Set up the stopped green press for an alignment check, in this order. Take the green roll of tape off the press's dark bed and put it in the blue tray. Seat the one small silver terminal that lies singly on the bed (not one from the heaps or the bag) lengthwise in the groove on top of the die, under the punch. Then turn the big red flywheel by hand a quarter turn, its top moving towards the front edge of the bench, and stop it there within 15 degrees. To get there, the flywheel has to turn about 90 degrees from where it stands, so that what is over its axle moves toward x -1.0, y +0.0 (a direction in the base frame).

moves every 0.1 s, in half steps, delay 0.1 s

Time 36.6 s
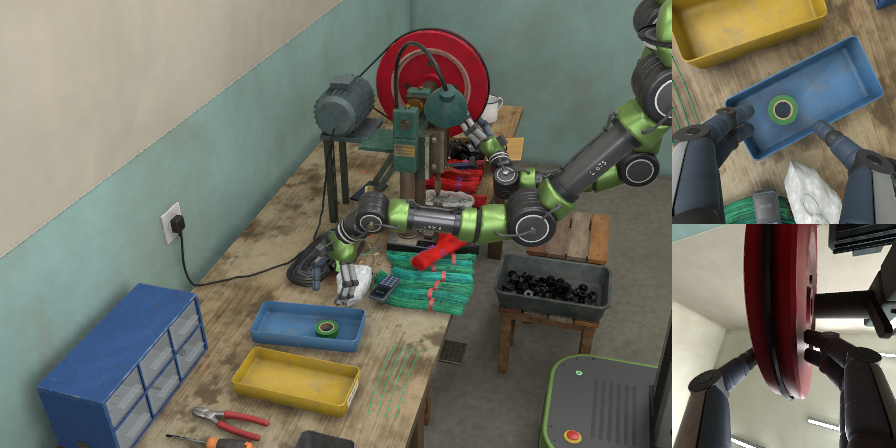C531 R582704732449431550448478417037t500474645i512528646m488528646e685720675 L478749587472592472429500570065t500542645i512460647m488459647e592699579

hold
hold
hold
R502498499500500500500
hold
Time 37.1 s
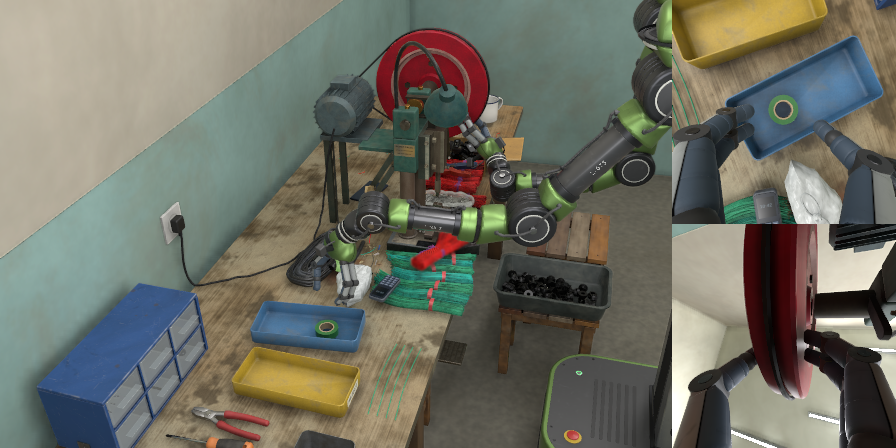C531 R581704732449430550448478417037t500474645i512528646m488528646e684720675 L478749587472592472429500570065t500542645i512460647m488459647e592699579

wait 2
Rt500523491i500480494m500481494
Rt500510497i500492498m500492498
Rt500499500i500501500m500501500
Rt500498500i500502500m500502500
Rt500497500i500503500m500503500
Rt500497500i500504500m500504500
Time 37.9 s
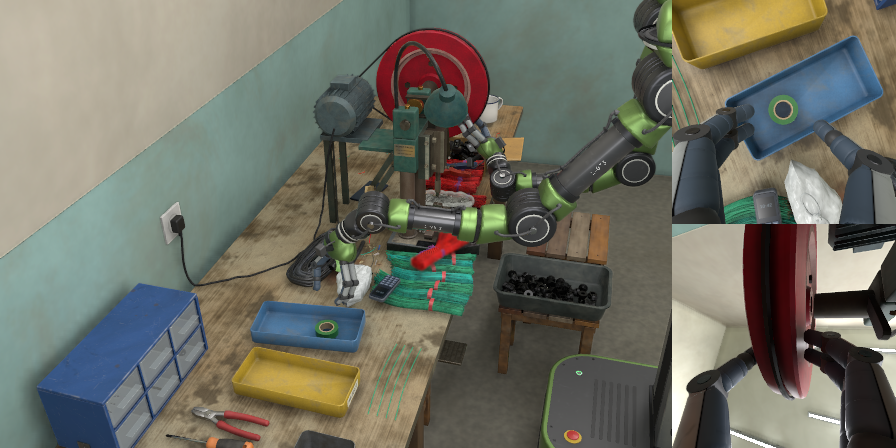C531 R581704732449430550448478417043t500470645i512530646m488530646e684720675 L478749587472592472429500570065t500542645i512460647m488459647e592699579

Rt500494500i500505500m500505500
Ri500503500m500503500
Ri500502500m500502500
hold
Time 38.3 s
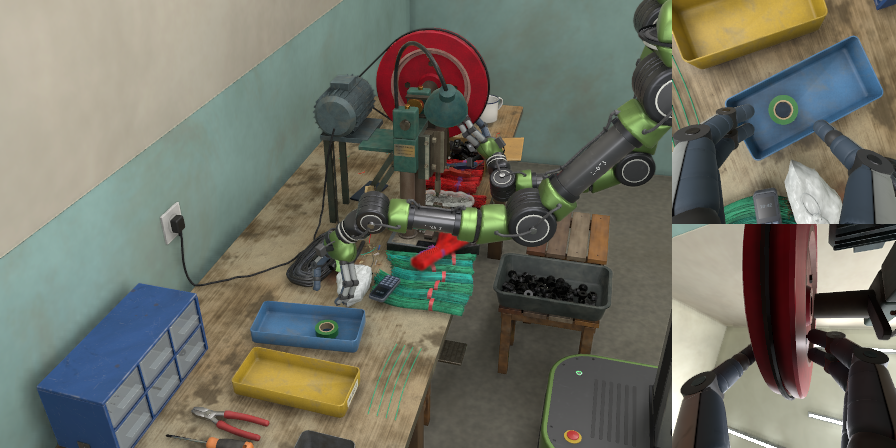C531 R581704732449430550448478417052t500465645i512534646m488534646e684720675 L478749587472592472429500570065t500542645i512460647m488459647e592699579

Rt500497500i500503500m500503500
R515498495499502496500t500493500i500506500m500506500
R532498489496502493500i500506500m500506500
R553496482494502489500
R566494476493500485500
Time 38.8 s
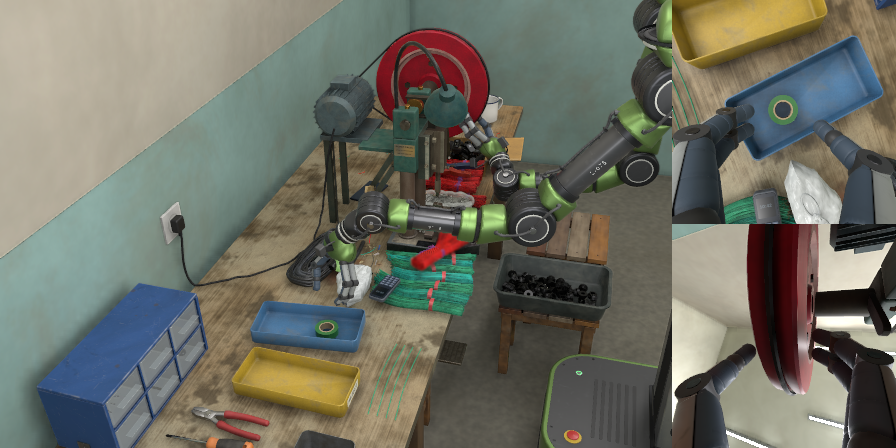C531 R587704730447434553447478418064t500459645i512540646m488540646e689720674 L478749587472592472429500570065t500542645i512460647m488459647e592699579

R570494475495500485500
R568494475495500485500
R559494480496500487500
R551494483496500489500
